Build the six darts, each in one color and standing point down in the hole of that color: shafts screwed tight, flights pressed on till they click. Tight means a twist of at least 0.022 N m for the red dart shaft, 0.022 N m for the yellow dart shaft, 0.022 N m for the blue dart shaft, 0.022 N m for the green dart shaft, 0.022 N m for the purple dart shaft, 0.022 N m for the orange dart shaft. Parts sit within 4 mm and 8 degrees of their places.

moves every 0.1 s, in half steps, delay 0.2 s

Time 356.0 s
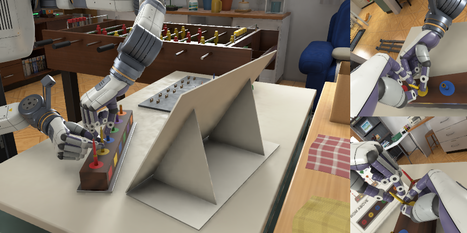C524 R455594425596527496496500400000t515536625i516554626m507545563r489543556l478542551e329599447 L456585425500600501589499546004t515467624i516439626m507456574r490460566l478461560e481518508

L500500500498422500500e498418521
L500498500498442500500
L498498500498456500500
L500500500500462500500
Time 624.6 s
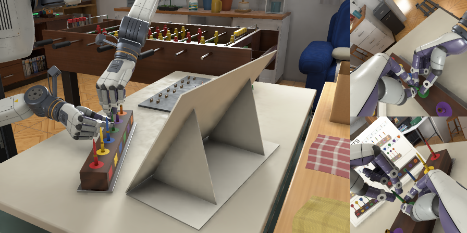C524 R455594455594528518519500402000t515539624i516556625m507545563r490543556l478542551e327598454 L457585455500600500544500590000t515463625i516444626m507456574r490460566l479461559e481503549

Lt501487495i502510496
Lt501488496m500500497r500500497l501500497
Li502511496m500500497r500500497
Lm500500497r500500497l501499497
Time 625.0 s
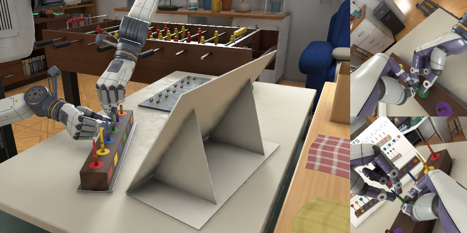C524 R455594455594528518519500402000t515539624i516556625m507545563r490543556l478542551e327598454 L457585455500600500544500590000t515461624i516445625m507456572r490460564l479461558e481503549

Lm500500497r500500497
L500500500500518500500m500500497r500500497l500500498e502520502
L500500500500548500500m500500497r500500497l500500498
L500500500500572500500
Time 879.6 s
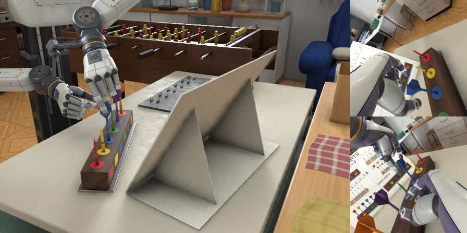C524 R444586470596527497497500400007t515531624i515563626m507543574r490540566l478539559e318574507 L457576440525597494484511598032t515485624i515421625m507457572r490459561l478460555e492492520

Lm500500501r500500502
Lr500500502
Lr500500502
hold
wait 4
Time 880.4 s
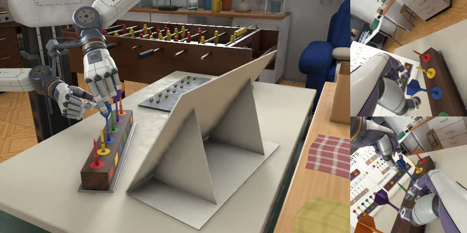C524 R444586470596527497497500400007t515531624i515563626m507543574r490540566l478539559e318574507 L457576440525597493484511598028t516483624i515424625m507457574r490460566l479460559e492492520

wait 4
L498494500
L498484500
L496470501
L495456503
L493454504
L494460501
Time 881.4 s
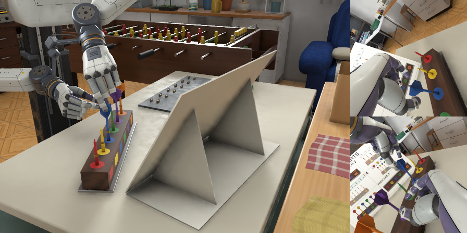C524 R444586470596527498497500400007t515531624i515563626m507543574r490540566l478539559e318574507 L456573440525597493484511598028t516483624i515424625m507457574r490460566l479460559e492490520

L496476501
hold
hold
hold
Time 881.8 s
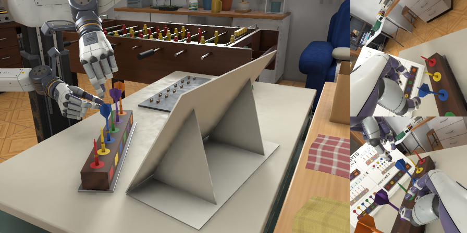C524 R444586470596527498497500400007t515531624i515563626m507543574r490540566l478539559e318574507 L455565440525597493484511598028t516483624i515424625m507457574r490460566l479460559e493485521

R500500488 L503502504502496500500
R499500474 L508502511502490500500
R498500449 L514506520504482499500
R497500427e501492447 L520508528506474499500
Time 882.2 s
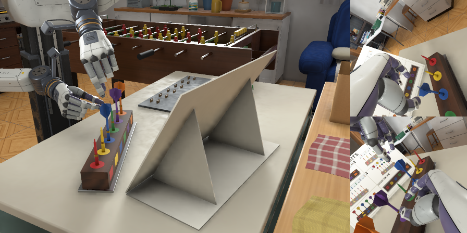C524 R444586469596527497497500400007t515531624i515563626m507543574r490540566l478539559e318574506 L456565441525597495482510598028t516483624i515424625m507457574r490460566l479460559e493485521

R497500407e502486432 L526510536505466497500
R495500399 L531510541507462496500
R495500395e508488449 L531512543507462496500
R495500395e511490453 L532512545508460498500
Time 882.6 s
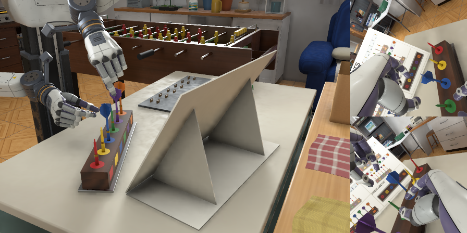C524 R444586453596527498498500400007t515531624i515563626m507543574r490540566l478539559e318572496 L460566447527596503463508593028t516483624i515424625m507457574r490460566l479460559e493485521

R496500403 L531510543508460498500
R497500415500502502500 L533510542510460498500
R498500439 L533512542509462496500
R498498460 L532512545509462496500
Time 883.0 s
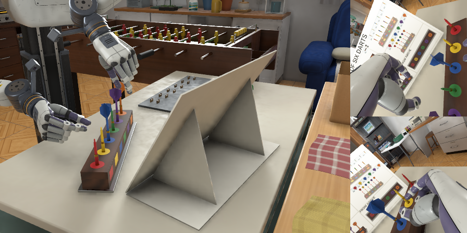C524 R443586432596527498498500400007t515531624i515563626m507543574r490540566l478539559e320569485 L467569457525596515439503579028t516483624i515424625m507457574r490460566l479460559e493486522

R498500482 L531510543507462496500
L531510543508460498500
L533512542508460498500
L534512544508460498500
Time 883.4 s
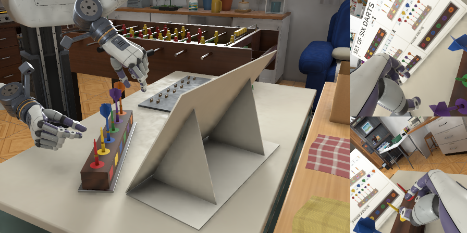C524 R443586425596528497497500400007t515531624i515563626m507543574r490540566l478539559e321567480 L473571466521594527419501559028t516483624i515424625m507457574r490460566l479460559e494488522

L534512544508460500500
L534510544509462502500
L536510544509462502500
L536510544507462505500
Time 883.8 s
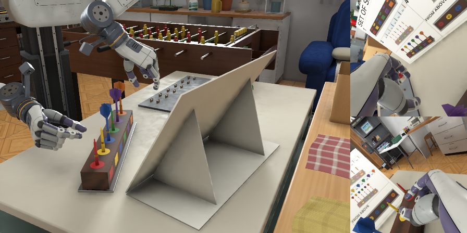C524 R443586425596528497497500400007t515531624i515563626m507543574r490540566l478539559e321567480 L480573476511592537406498533028t516483624i515424625m507457574r490460566l479460559e497491524

L534512544505460505500
L536512546505460505500
L536512546507460505500e519496523
L534510546507460505500
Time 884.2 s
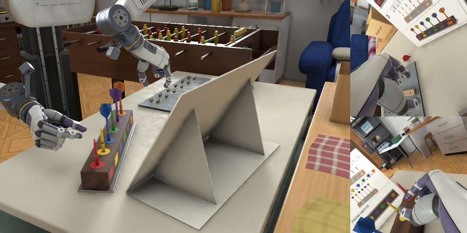C524 R443586425596528497497500400007t515531624i515563626m507543574r490540566l478539559e321567480 L486575486497591542400494506028t516483624i515424625m507457574r490460566l479460559e502494529

L534510544507462505500
L536512546506462507500
L536512546506462507500
L536510548505460505500
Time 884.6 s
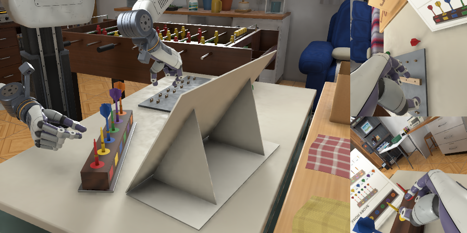C524 R443586425596528497497500400007t515531624i515563626m507543574r490540566l478539559e321568480 L492577494484589544402492481028t516483624i515424625m507457574r490460566l479460559e506494535

L534510546507460505500
L534510546505462505500
L534512546505462505500
L535512550504460507500
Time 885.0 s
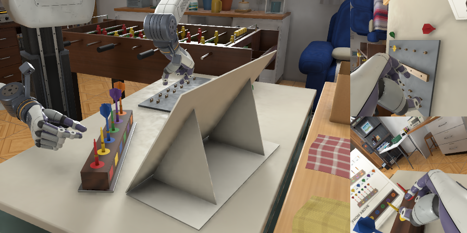C524 R443586425596528497497500400007t515531624i515563626m507543574r490540566l478539559e321568480 L500580505466586539414489451028t516483624i515424625m507457574r490460566l479460559e512497543

L535512550502460508500
L534510548500462508500
L534512548498462509500
L535512550497460507500
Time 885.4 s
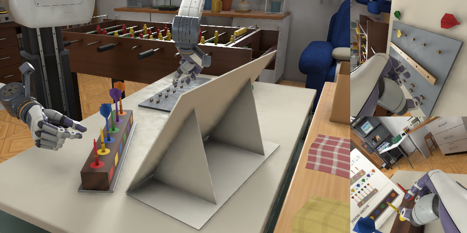C524 R443586425596528497497500400007t515531624i515563626m507543574r490540566l478539559e321568480 L506582514452583529431486429028t516483624i515424625m507457574r490460566l479460559e517500553

L535512550497460507500
L535510550500460508500
L533512550500462508500
L533512550497462507500e509502555
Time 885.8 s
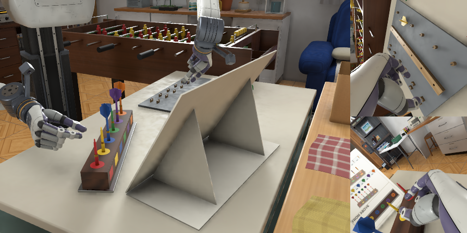C524 R443586425596528497497500400007t515531624i515563626m507543574r490540566l478539559e321568480 L513584524442580512455481413028t516483624i515424625m507457574r490460566l479460559e521502566

L533512550497462507500
L533510550498460509500
L531512551498460509500
L531512551497460507500
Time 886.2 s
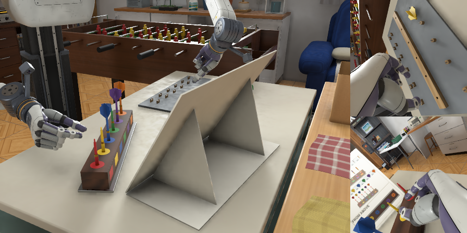C524 R443586425596528497497500400007t515531624i515563626m507543574r490540566l478539559e321567480 L519587534436577495482478404028t516483624i515424625m507457574r490460566l479460559e523503578

L531512549497462507500
L531512551497462507500
L531510551495460505500
L528510547495464503500
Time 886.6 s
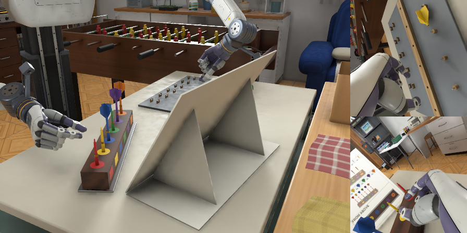C524 R443586425596528497497500400007t515531624i515563626m507543574r490540566l478539559e321567480 L526589543437573475511476404028t516483624i515424625m507457574r490460566l479460559e523505590

L519506531496476501500
hold
L500500500
hold
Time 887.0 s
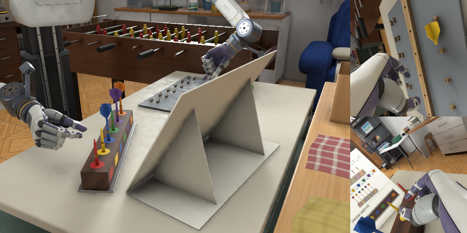C524 R443586425596528497497500400007t515531624i515563626m507543574r490540566l478539559e321567480 L531591551442571459532474409028t516483624i515424625m507457574r490460566l479460559e522506600

L501500504500498500500
L510504520496484501500
L522510538494470501500
L529512551492462502500
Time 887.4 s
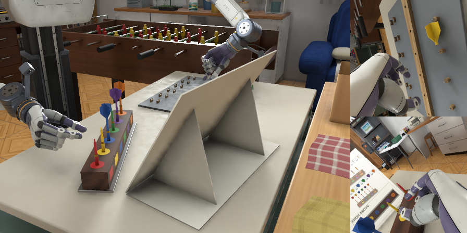C524 R443586425596528497497500400007t515531624i515563626m507543574r490540566l478539559e321567480 L531591551443571459533473409028t516483624i515424625m507457574r490460566l479460559e522506601

L529512551493462504500
L529512549492460502500
L529512549492460502500
L527512550492460502500
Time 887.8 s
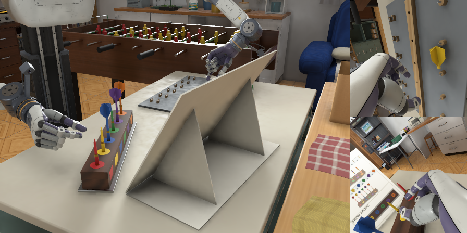C524 R443586425596528497497500400007t515531624i515563626m507543574r490540566l478539559e321567480 L537593560455567441556470423028t516483624i515424625m507457574r490460566l479460559e520506610

L527510550492462502500
L527510550492462502500
L528512547492462502500
L525512544492464502500
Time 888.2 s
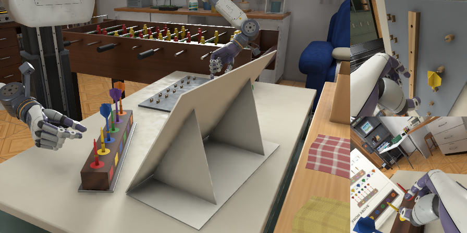C524 R443586425596528497497500400007t515531624i515563626m507543574r490540566l478539559e321567480 L543595570473563428575467443028t516483624i515424625m507457574r490460566l479460559e517507618

L522510538494468501500
L516506527496478501500
L510504518496486501500
L504502507498494500500
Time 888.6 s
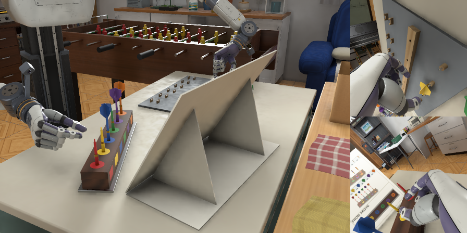C524 R443586425596528497497500400007t515531624i515563626m507543574r490540566l478539559e321567480 L549597578491560420587466465028t516483624i515424625m507457574r490460566l479460559e514507624

L500500502
hold
hold
L499504494
L499510486502498502500
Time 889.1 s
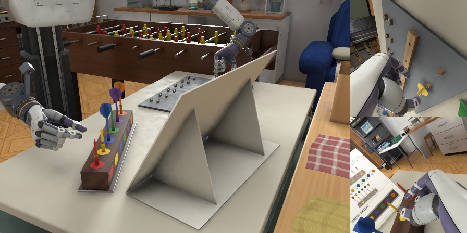C524 R443586425596528497497500400007t515531624i515563626m507543574r490540566l478539559e321567480 L550597580494559419589466469028t516483624i515424625m507457574r490460566l479460559e514507625

L497518476
L496522470502498502500
L496522470
L499520474502500502500
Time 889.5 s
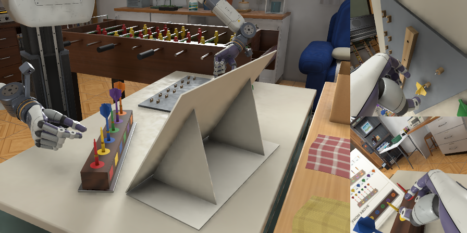C524 R443586425596528497497500400007t515531624i515563626m507543574r490540566l478539559e321567480 L550599577495559420589467469028t516483624i515424625m507457574r490460566l479460559e514508623

L500518480e509508476
L498514482
L500508488
L499504494
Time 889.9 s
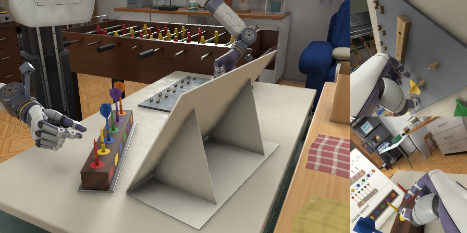C524 R443586425596528497497500400007t515531624i515563626m507543574r490540566l478539559e321567480 L549604572494560421589468469028t516483624i515424625m507457574r490460566l479460559e516511619

hold
hold
Lt500496500i500504500
hold
Li500504500
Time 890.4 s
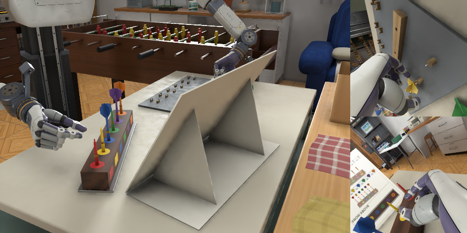C524 R443586425596528497497500400007t515531624i515563626m507543574r490540566l478539559e321567480 L549605570494560421589468469028t516483624i515424625m507457574r490460566l479460559e516511617

Lt499497500i500504500
Lt499497500
Li500504500
Lt500497500i500503500
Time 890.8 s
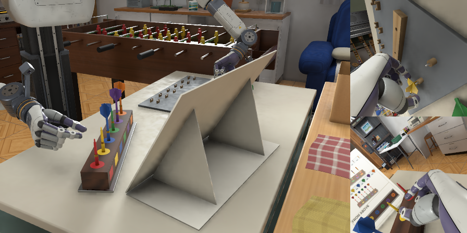C524 R443586425596528497497500400007t515531624i515563626m507543574r490540566l478539559e321567480 L549605570494560421589468469022t516479624i515428625m507457574r490460566l479460559e516511617

Lt500497500i500504500
Lt500497500i500504500
Lt500497500
Lt500497500i500504500
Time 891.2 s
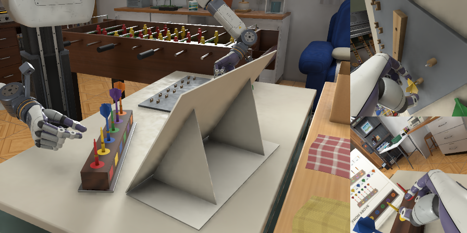C524 R443586425596528497497500400007t515531624i515563626m507543574r490540566l478539559e321567480 L549605570494560421589468469017t515476624i515432625m507457574r490460566l479460559e516511617

Lt500497500i500504500
Lt500502500
Li500504500
Li500504500
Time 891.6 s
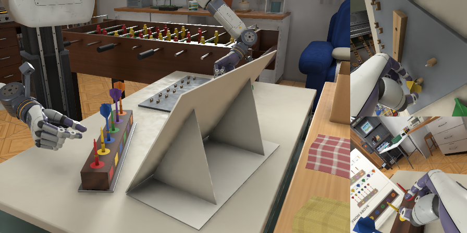C524 R443586425596528497497500400007t515531624i515563626m507543574r490540566l478539559e321567480 L549605570494560421589468469011t515473624i515437625m507457574r490460566l479460559e516511617

Lt500501500i500504500
Li500504500
Li500504500
Li500504500
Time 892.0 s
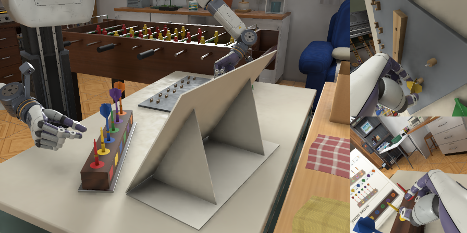C524 R443586425596528497497500400007t515531624i515563626m507543574r490540566l478539559e321567480 L549605570494560421589468469012t515475624i516441625m507457574r490460566l479460559e516511617

Li501505500
Li501505500
Lt500496500i500503499
Lt501490499i501507497m500500498r500500499l500500499
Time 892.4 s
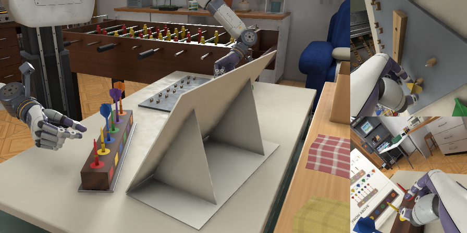C524 R443586425596528497497500400007t515531624i515563626m507543574r490540566l478539559e321567480 L549605570494560421589468469009t515475624i516445626m507457574r490460566l479460559e516511617

Lt500495500i500502499m499500500r500500501l500500501
Lt500499500i500502499
Lt500495499i501505498m499500500r499500500l500501500
Lt501489497i502509496m500500497r500500497l500500497
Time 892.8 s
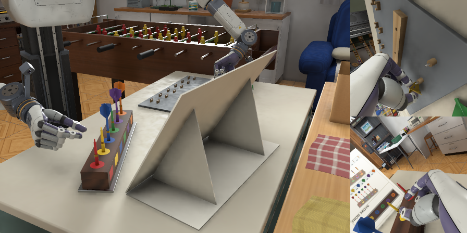C524 R443586425596528497497500400007t515531624i515563626m507543574r490540566l478539559e321567480 L549605570494560421589468469002t515471624i517453624m507457574r490460565l479460559e516511617

Lt502484496i502510496l501500497
Lm501500497r500500497
L500496500m501500497r500500497l501499498
L500486500m500500497l500500498
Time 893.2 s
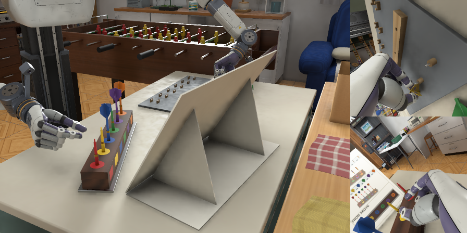C524 R443586425596528497497500400007t515531624i515563626m507543574r490540566l478539559e321567480 L549605570494560421589468469001t515472624i519456623m506457572r490460564l479461557e516511617

L500474500t502490498i499506498m500500497r500500497l500500498
L500468500t502493499i499502499m500500497r500500497l500500498
L500470500m500500497l500499498
L500478498m500499498r500499498
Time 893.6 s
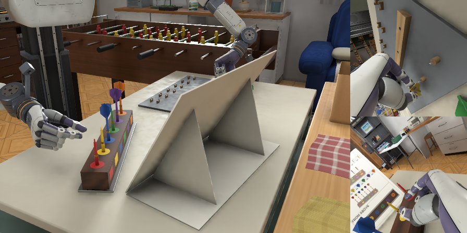C524 R443586425596528497497500400007t515531624i515563626m507543574r490540566l478539559e321567480 L549602570494561421589468469000t515471624i519455624m506457568r490460561l479460555e516509619

L500488498t502491498
Lt503491498i500503499r500498499
L500500500
hold
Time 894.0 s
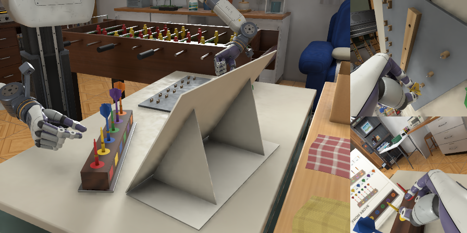C524 R443586425596528497497500400007t515531624i515563626m507543574r490540566l478539559e321567480 L549597570494561421589468469001t515471625i518454624m506456565r490459558l479459553e515507622

L500494500t503487496i502509496
L499482496500502500500t503483495i503514494m500500499r499500499l500499499
L496460493502504500500i503515493m500500498r499499499l500499498
L494438491502506500500i502516492r499499498
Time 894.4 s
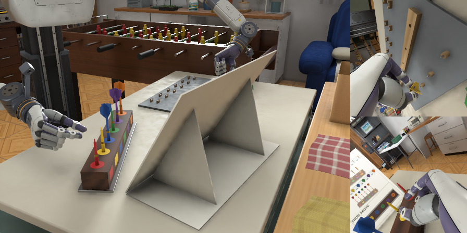C524 R443586425596528497497500400007t515531624i515563626m507543574r490540566l478539559e321567480 L549597570494561421589468469000t515470624i518453624m506456565r490458558l479459553e515507622

L493418487504508499500t503483494
L490406482506512499500t503482494m500499499
L486410474506516499500t503480493i503517492
L483426467507522496500t504479492i504520489
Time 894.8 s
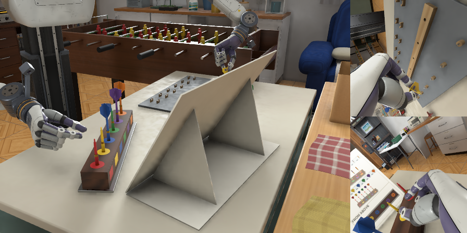C524 R443586425596528497497500400007t515531624i515563626m507543574r490540566l478539559e321567480 L548585568491562422588468465000t515469624i518454624m506456564r490457556l478458551e513502627

L477448458509528496500t504476491i504523487
L473470448511532494500t505475490i505524486
L472480443512536491500i505524487
L469486441514536491500
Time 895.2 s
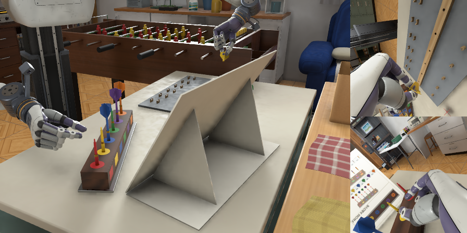C524 R443586425596528497497500400007t515531624i515563626m507543574r490540566l478539559e321567480 L544570562482567428581468450000t515468624i518454624m506455563r489457556l478458551e512499629

L467486441514536491500e526494446
L467486441512536491500e526490439
L467486441512538491500
L465488442515538493500
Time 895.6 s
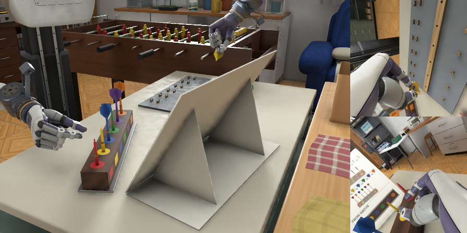C524 R443586425596528497497500400007t515531624i515563626m507543574r490540566l478539559e321567480 L537567551470575441563469429000t515468624i517454624m506455563r489457556l478458551e517499619

L467488441512536491500
L467488439510536490500
L465490440510536488500
L465494440507536486500
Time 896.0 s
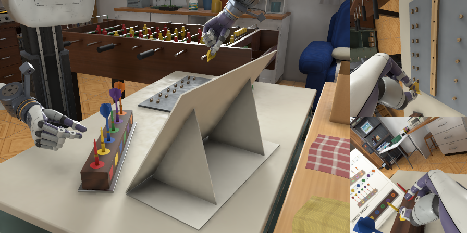C524 R443586425596528497497500400007t515531624i515563626m507543574r490540566l478539559e321567480 L530564539461582458540474412000t515468624i517454624m506455563r489457556l478458551e521497606

L465498442505536487500
L466498444503536485500
L464498444503536485500
L464498442503536483500e498488429
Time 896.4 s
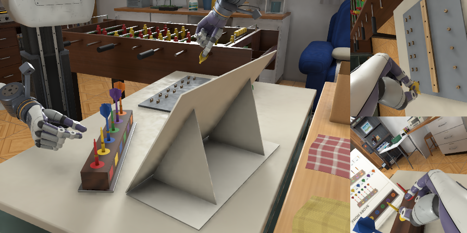C524 R443586425596528497497500400007t515531624i515563626m507543574r490540566l478539559e321567480 L523563527459587473513476404000t515468624i517454624m506455563r489457556l478458551e524496591

L464498442503536483500e494482432
L464498442501536484500e491484428
L464500442503536485500e486476423
R500498500 L464498444503536485500e482472424
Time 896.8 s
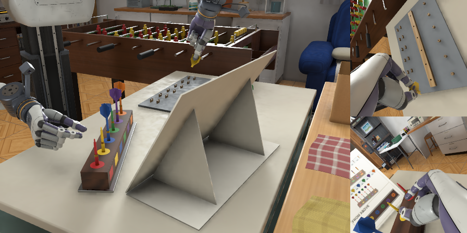C524 R443586425596528497497500400007t515531624i515563626m507543574r490540566l478539559e321567480 L516563516464592485485478403000t515468624i517454624m506455563r489457556l478458551e523494577

L464498444501536484500e478476425
L464500444501536484500t506474490i505522488e475476430
L464498444499536484500e472470432
L462500445497536484500e471474439
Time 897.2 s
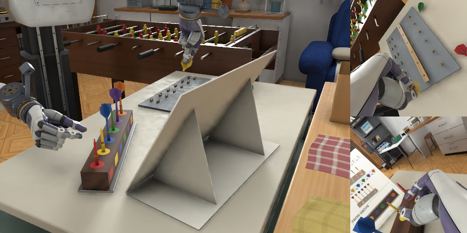C524 R443586425596528497497500400007t515531624i515563626m507543574r490540566l478539559e321567480 L509563505472596495459483411000t515468624i518454624m506455563r489457556l478458551e520489562

L462500447493536487500
L464498446491536488500
L464498446489536488500
L464500446489536488500
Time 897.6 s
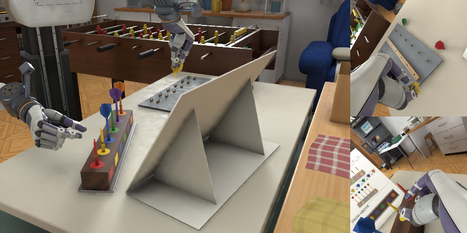C524 R443586425596528497497500400007t515531624i515563626m507543574r490540566l478539559e321567480 L501563493482598499435488425000t515468624i517454624m506455563r489457556l478458551e514484548

L464500446489536488500
L464500446487536488500
L462498447487538488500
L463500448489538488500
